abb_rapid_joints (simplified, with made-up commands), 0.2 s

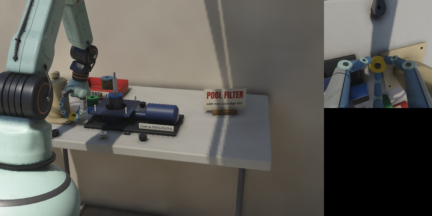R joints -16 24 117 20 32 -66, 362 174 795, -9 21 -97, 44 89 15, 33, tips 0 -24 146, 21 12 146, -21 12 146. Torso joints 192. Base. Camera -736 -735 1389, 83 41 -38, 44 -90 -1
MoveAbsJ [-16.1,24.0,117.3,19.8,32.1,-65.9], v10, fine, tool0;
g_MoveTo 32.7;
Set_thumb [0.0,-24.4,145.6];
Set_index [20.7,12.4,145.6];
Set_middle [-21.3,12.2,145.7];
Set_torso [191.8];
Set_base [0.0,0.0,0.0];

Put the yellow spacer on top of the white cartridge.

MoveAbsJ [-16.7,21.0,117.3,17.2,34.4,-56.4], v150, fine, tool0;
g_MoveTo 17.9;
Set_thumb [0.0,-16.3,142.6];
Set_index [10.6,5.4,141.6];
Set_middle [-11.1,5.2,141.6];
Set_base [-0.1,-0.1,0.0];
